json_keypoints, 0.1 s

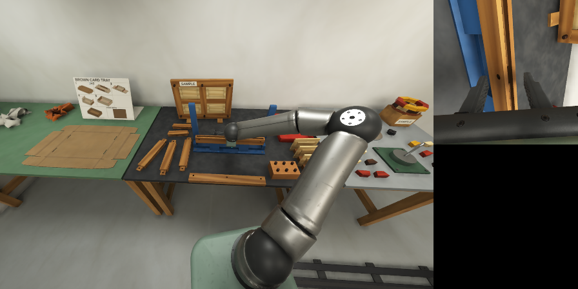R 581 -31 127, 61 -14 -78, 76 -16 63, 50. Base. Head -9 47. Camera 11 137 705, 67 -11 -73, -16 -99 0
{"arm": {"points": [507.8, -14.6, 220.0, 554.9, -25.4, 104.8, 608.0, -36.6, 148.7]}, "base": [0.0, 0.0, 0.000], "head": [-0.159, 0.819]}

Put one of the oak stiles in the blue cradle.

{"arm": {"points": [527.4, -19.3, 234.9, 555.7, -25.9, 113.4, 615.0, -38.5, 148.0]}, "base": [0.0, -0.1, 0.000]}
